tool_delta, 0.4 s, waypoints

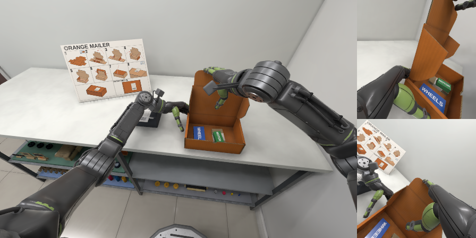R 123 305 408, -7 94 32, -18 -33 93, 96, tips 15 5 124, 27 144 96, 4 153 102, -18 145 97, -35 115 94. L 52 478 449, 63 59 -50, -62 0 -79, 96, tips 15 13 122, 21 -107 124, 3 -108 125, -13 -108 121, -28 -105 101. Base. Head 7 46. Camera 1337, 0 72 70, 100 0 0

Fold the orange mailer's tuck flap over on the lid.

R498512507501500500500t500500500i500498501m501498503r499499500l498505494 L495490495500500500500t500500501i501500500m500500500r500500500l500500500 B489499499
